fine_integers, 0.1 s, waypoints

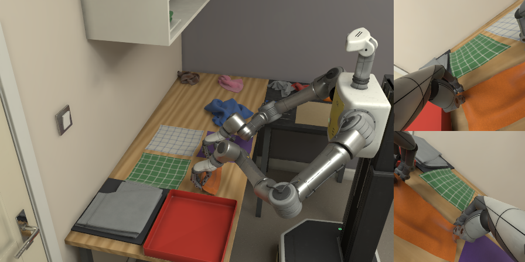R 668 4 50, 1 1 -100, 100 0 1, 0, tips 18 45 133, 23 58 137, 7 54 135, -11 52 131. L 684 206 50, 1 0 -100, -100 0 -1, 0, tips 18 -46 132, 25 -60 136, 5 -59 135, -11 -54 131. Base. Camera 493 1594 1195, 13 -84 -53, -99 -15 0
66836,441,5017,22206,22180,164,0,1766,4484,13350,2287,5792,13667,708,5445,13543,-1144,5171,13120,68440,20601,4964,-22198,22151,-195,0,1795,-4600,13243,2481,-5999,13560,548,-5868,13484,-1097,-5374,13124,0,0,0

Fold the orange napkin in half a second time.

69220,564,3922,22212,22259,58,0,2078,6975,12193,2065,3845,12847,598,4583,13049,-1146,5335,13122,71139,20645,3871,-22181,22130,-229,0,1982,-6776,12202,2225,-4401,12888,591,-5121,13097,-1098,-5384,13125,6,31,-7
